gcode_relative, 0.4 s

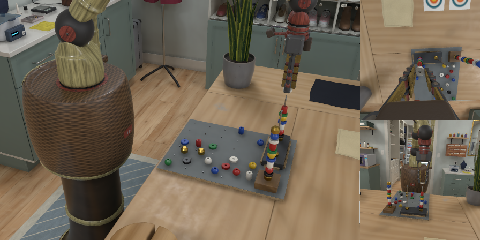R 734 142 258, 0 0 -100, -1 -100 0, 27. Base. Camera 800 -1042 833, -30 79 -53, 94 35 0

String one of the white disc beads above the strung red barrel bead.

G91 G1 X0.2 Y0.5 Z-28.2 A0.0 B0.0 C0.0 S17.5
